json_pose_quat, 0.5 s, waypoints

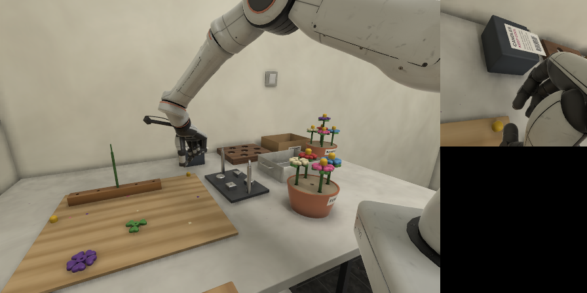R 726 -388 62, -1 0 -100, 16 -99 0, 13, tips 24 42 154, 25 91 157, 9 62 105, -14 57 94, -30 55 84. Base. Camera 290 298 365, 37 -89 -27, -92 -38 -1
{"arm": {"position": [0.726, -0.388, 0.062], "rotation": [0.001, 0.997, 0.078, -0.003], "gripper": 0.013, "thumb": [0.024, 0.042, 0.154], "index": [0.025, 0.091, 0.157], "middle": [0.009, 0.062, 0.105], "ring": [-0.014, 0.057, 0.094], "little": [-0.030, 0.055, 0.084]}, "base": [0.000, 0.000, 0.000]}

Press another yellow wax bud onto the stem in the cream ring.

{"arm": {"position": [0.725, -0.388, 0.009], "thumb": [0.024, 0.042, 0.155], "middle": [0.008, 0.062, 0.105], "ring": [-0.014, 0.057, 0.093], "little": [-0.030, 0.056, 0.084]}}
